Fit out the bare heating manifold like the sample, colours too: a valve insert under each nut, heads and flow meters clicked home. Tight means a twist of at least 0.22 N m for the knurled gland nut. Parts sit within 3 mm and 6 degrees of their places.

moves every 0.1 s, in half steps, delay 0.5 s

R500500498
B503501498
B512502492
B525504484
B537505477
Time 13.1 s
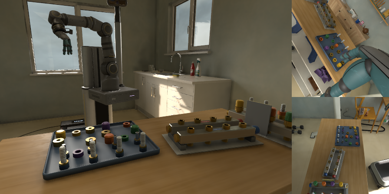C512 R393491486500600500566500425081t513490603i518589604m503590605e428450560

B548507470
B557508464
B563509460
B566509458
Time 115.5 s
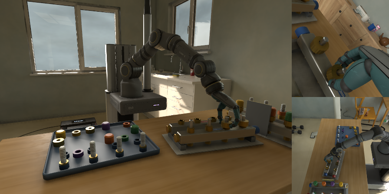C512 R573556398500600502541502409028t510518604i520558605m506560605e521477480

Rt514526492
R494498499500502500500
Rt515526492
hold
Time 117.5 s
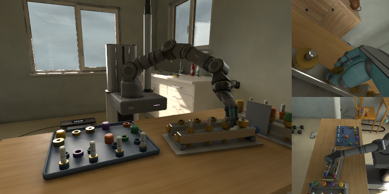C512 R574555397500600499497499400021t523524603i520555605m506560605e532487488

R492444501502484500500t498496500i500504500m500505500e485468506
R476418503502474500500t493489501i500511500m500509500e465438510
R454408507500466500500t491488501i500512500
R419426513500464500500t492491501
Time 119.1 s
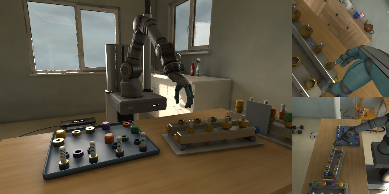C512 R527539405500600500548500412050t513508604i520570605m506571605e490454491

R353520521500460502500
R353524521500460502500
R353526521500460500500
R353532521500460500500e475526436
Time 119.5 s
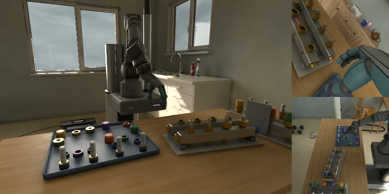C512 R506540408500600500564500423050t513508604i520570605m506571605e482452493

R355538521500460500500
R359546521500462502500
R363554520500462502500
R376568521500462500500
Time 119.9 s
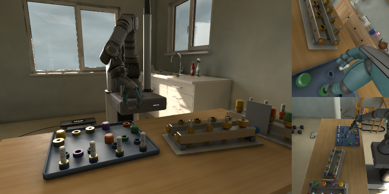C512 R483543412500600500579500439050t513508604i520570605m506571605e477453490

R391578517500464500500
R421580512500470500500
R450572507500476502500
R476550504500484502500
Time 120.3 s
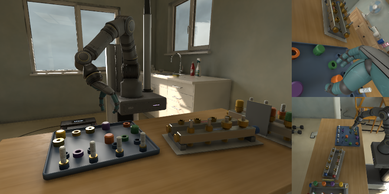C512 R457550416500600500592500460050t513508604i520570605m506571605e470460475

hold
R498510500
hold
hold
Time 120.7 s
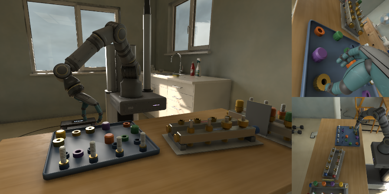C512 R443561418501600500597499476050t513508604i520570605m506571605e463468467

hold
hold
hold
R502500500
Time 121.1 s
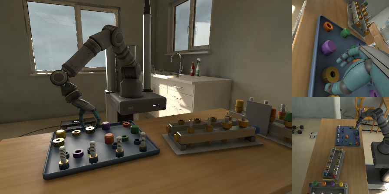C512 R441566419500600500598500481050t513508604i520570605m506571605e460472463

R504500500
hold
hold
hold
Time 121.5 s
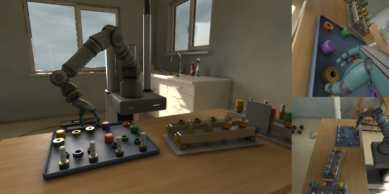C512 R441566418500600500598500481050t513508604i520570605m506571605e460472463

R502516500t499503500i500498500m500498500
R502532500t499506500i500495500m500495500
R502532500
Rt500505500i500495500m500495500
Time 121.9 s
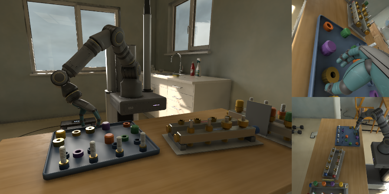C512 R441566419500600500598500481050t513508604i520570605m506571605e460472463

Rt500504500i500495500m500494500
Rt500504500i500495500
Rt500504500i500495500m500494500
Rt500504500i500495500m500494500
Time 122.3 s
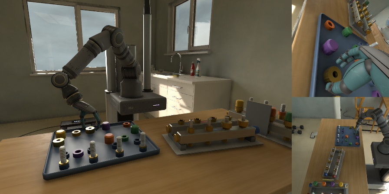C512 R442569419500600500598500481044t512512604i520567605m506568606e460473462

Rt500499500i500495500m500499500
R500496500t501506499i499498499m500497499
R500470500t501513498i499496499m499495498
R500444500t502519496i499494498m499493497
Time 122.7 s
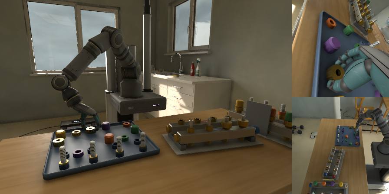C512 R442571419500600500598500481033t512516604i520562605m506562606e460474461

R500442498t501517496
R502462500t501517496i499491498m500491497
hold
hold
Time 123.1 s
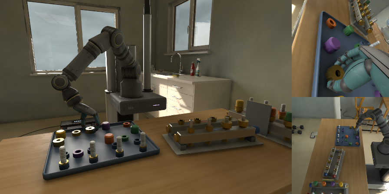C512 R442570419500600500598500481031t512516605i520559605m506560606e460474462

hold
R527482493
R557464486
R594450478
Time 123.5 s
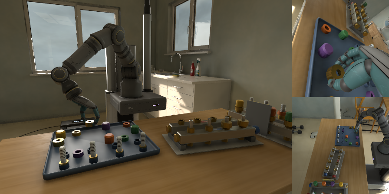C512 R442563419500600500598500481029t513518604i520559605m505560605e461470465

R618450474e557462530
R634454470
R640458469
R642462469
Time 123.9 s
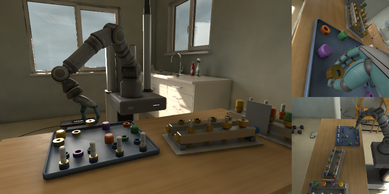C512 R443562418500600500598500481029t513518604i520559605m505560605e461470465

R644466471
R644470469
R646474469
R646476469
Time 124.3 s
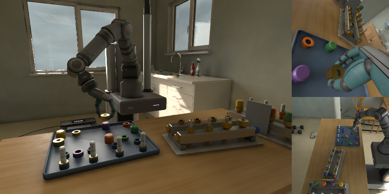C512 R465553413499600500598501481029t513518604i520559605m505560605e472463471

R646478469
R646478469
R646480469
R646484469
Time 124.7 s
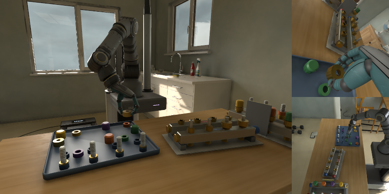C512 R488548408499600500598501481029t513518604i520559605m505560605e479460474

R648486468
R648488468
R646490469t500517496e560538476
R640494469e562544473
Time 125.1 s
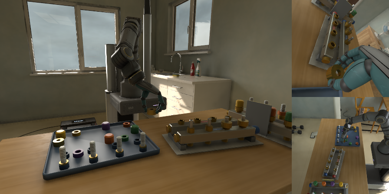C512 R511545403499600500598501481029t513518604i520559605m505560605e485461474

R632500472e560550474
R606506477e548548477
R579512484
R543510489
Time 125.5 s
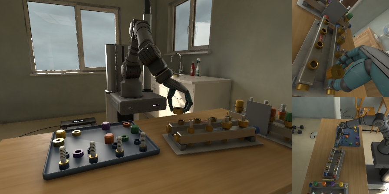C512 R532543399499600501598501481029t513518604i520559605m505560605e491464471

hold
R506502497
hold
R498498500500500498500
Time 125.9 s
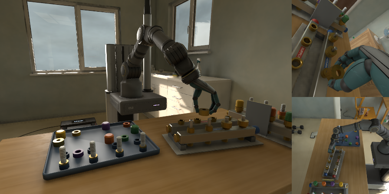C512 R552543395499600501598501481029t512518604i520559605m505560605e501472467

R498498500
hold
hold
hold
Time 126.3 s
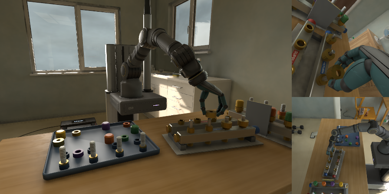C512 R557545394500600500598500481029t512518604i520559605m505560605e503475466

hold
R496498498
hold
hold
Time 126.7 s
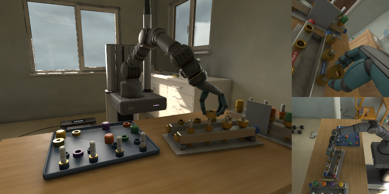C512 R557544394500600500598500481029t512518604i520559605m505560605e503475466

hold
hold
R496504500
R494510503
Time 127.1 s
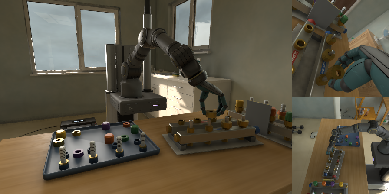C512 R556544394500600500598500481029t512518604i520559605m505560605e503475465

R494518503
R496520500
R498526500
R498528500
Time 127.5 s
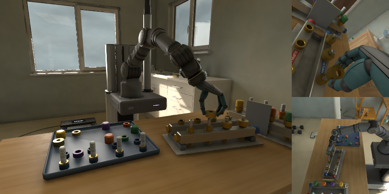C512 R556545394500600500598500481029t512518604i520559605m505560605e503475465

R498530500
R498530500
R500526500
R500520500500504500500
